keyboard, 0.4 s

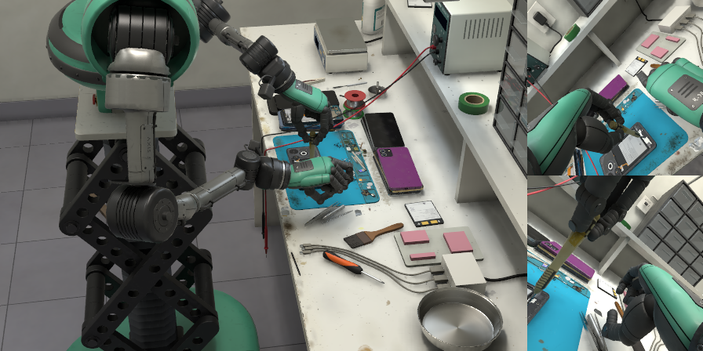R 150 1073 1443, 61 79 8, 78 -62 11, 16, tips 17 25 106, 17 68 107, 6 44 74, -10 41 66, -21 39 60. L 91 995 1537, 3 100 3, -100 3 5, 5, tips 15 -38 124, 24 -57 125, 6 -58 125, -10 -43 56, -22 -42 51. Base. Camera 1888, -1 58 81, 100 1 0

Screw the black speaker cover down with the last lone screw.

L> f1 w1 e23 x5
